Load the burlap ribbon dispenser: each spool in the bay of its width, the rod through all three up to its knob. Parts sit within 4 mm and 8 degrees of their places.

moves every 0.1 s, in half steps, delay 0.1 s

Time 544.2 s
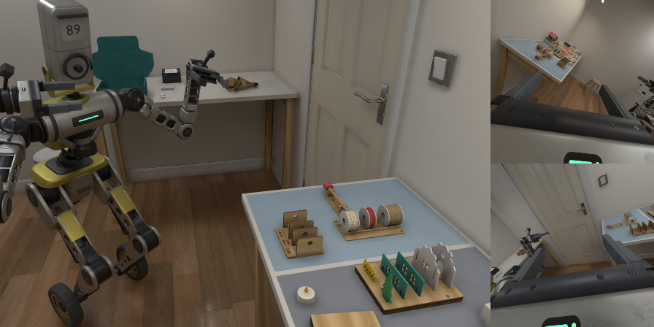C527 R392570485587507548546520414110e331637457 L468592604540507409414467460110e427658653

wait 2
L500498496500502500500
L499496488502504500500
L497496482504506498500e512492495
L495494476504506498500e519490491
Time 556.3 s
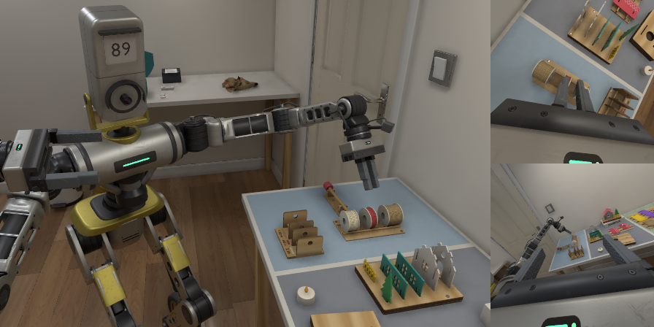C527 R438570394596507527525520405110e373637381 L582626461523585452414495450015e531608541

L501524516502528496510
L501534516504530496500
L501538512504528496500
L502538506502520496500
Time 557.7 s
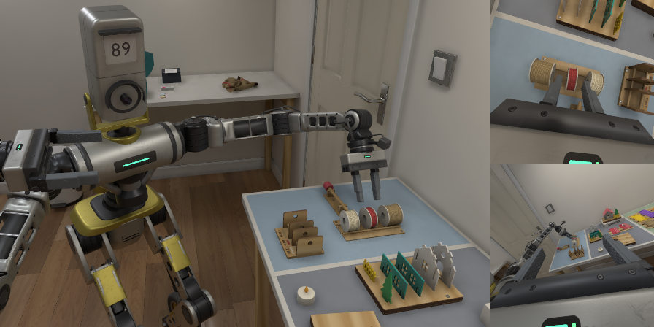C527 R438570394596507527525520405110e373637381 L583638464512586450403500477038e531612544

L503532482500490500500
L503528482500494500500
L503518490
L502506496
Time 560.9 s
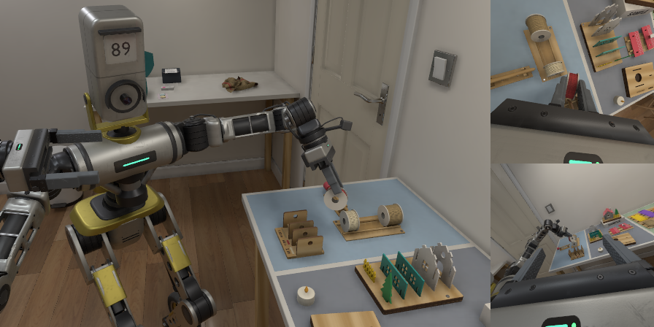C527 R438570394596507527525520405110e373637381 L557624453545584471470483406021e533606535

L443500485494462506500
L443502485496462506500
L447510485496464506500e501482454
L455518487496466504500e498478464
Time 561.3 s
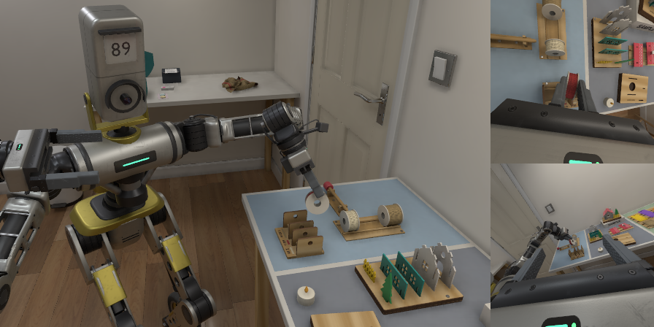C527 R438570394596507527525520405110e373637381 L545624450549585481498479402021e534604525

L472522494496474504500e497482480
L486522497498484504500e498490492
L494514500e498494496
L496508500500498500500e498494498
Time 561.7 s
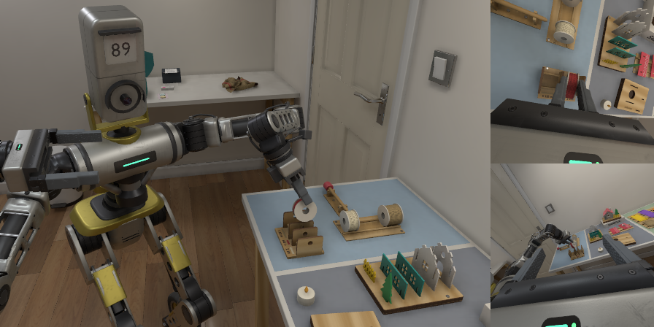C527 R438570394596507527525520405110e373637381 L538628448550586488518477404021e533600520

Le498492500
hold
hold
hold
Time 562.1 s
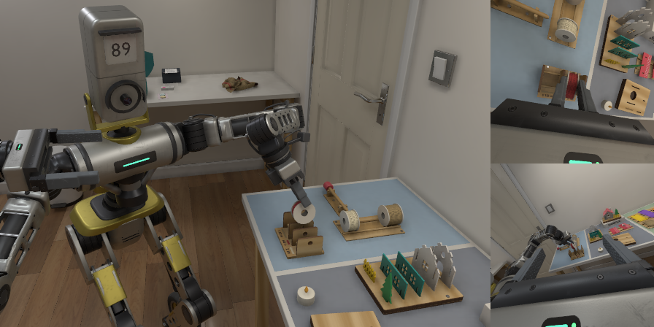C527 R438570394596507527525520405110e373637381 L537629448550586489519477405021e533599520

L502510500498498500500
L502518502
L500516506
L500508508
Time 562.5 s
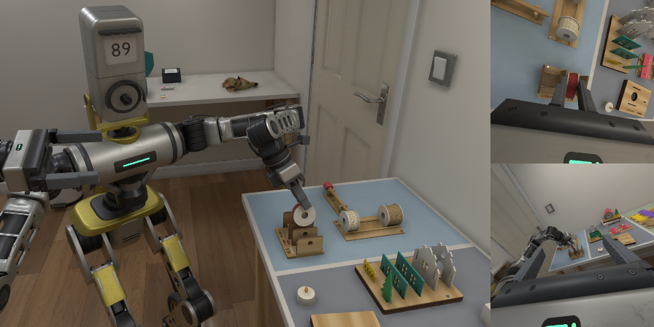C527 R438570394596507527525520405110e373637381 L538632448550586489520476405021e533600521

L500506504
L500508500502500500500
L500514494512500503500e499492482
L503518488522500505500e496480464
